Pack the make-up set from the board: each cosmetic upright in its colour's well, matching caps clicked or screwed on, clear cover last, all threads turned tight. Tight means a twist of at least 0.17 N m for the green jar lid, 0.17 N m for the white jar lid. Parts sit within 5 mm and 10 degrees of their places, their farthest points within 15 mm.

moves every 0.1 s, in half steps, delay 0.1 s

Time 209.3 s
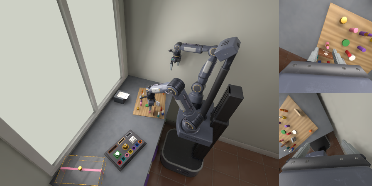C544 R592718574500600500570501571110e659649535 L529769481500600500490500600048e563658432

L502510499
hold
hold
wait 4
L499500496
hold
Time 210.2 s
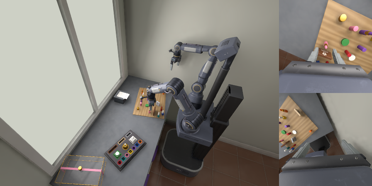C544 R592718574500600500570501571110e659649534 L529771482500600500490500599048e562659434

hold
hold
L500524500
L496548501498500501500
L498562499
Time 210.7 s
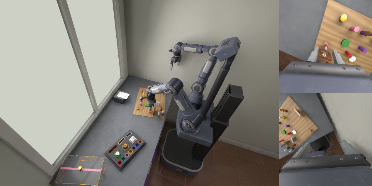C544 R593718574500600500570501571110e659649534 L529774482500600500490500599048e561660435

L499558498
L501542498
L501524498
hold
hold
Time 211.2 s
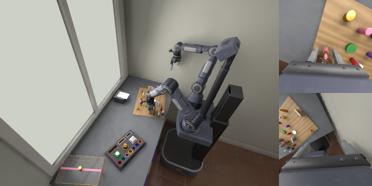C544 R592718574500600500570501571110e659649534 L528786482500600499490501599048e556666441

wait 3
L502500499500502500460
L502500499500502500460
L501498498500500500460
L501498498
L501498498500500500461
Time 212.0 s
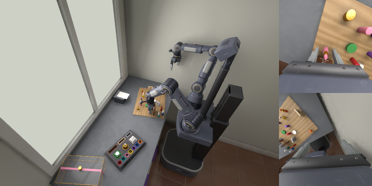C544 R592718574500600500570501571110e659649534 L528786482500600499491501600039e556666441

hold
hold
hold
L501486498
L498460494e508482472
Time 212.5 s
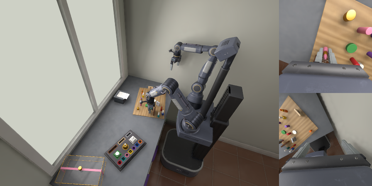C544 R592718574500600500570501571110e659649534 L528785482500600499491501600017e556666441

L490440476
L478436448
L468446424
L462464411
L458478404
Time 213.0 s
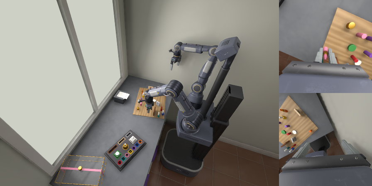C544 R592718574500600500570501571110e659649534 L523771470500600500491500600017e560660429

L459490402500500500500
L457496400
L457500400
L457500402500502500500
L457498400
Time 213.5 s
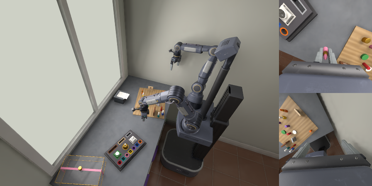C544 R592718574500600500570501571110e659649535 L511770444500600500491500600017e560659414

L458498404
L457500402
L457500400
L457500402
L458498404
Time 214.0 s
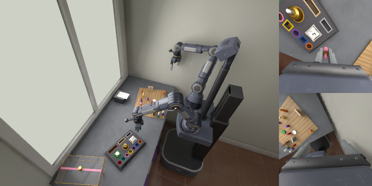C544 R592718574500600500570501571110e659649534 L500770418500600500492500600017e558661404

L458498404
L460500404
L457502402498502501500
L458502404
L459506406
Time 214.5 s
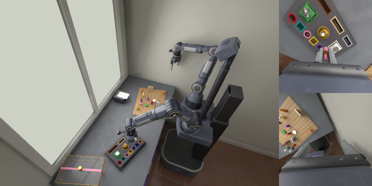C544 R592718574500600500570501571110e659649534 L488770392501600500492500600017e554667396

L463516415501500502500
L470528430
L481530451
L492522480
L499512496
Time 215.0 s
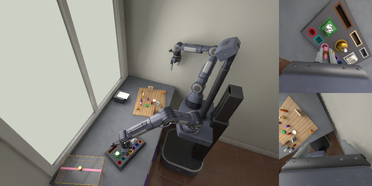C544 R592718574500600500570500571110e659649534 L480776374500600500492500600017e547678389

hold
hold
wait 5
L503498503
hold
hold
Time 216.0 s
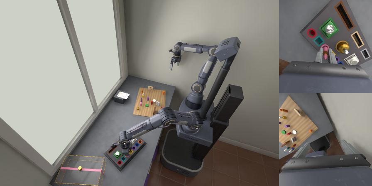C544 R592718574500600500570500571110e659649534 L480777374500600500492500600017e546679389

hold
L504508499
L506520498
L506526498
L504524499
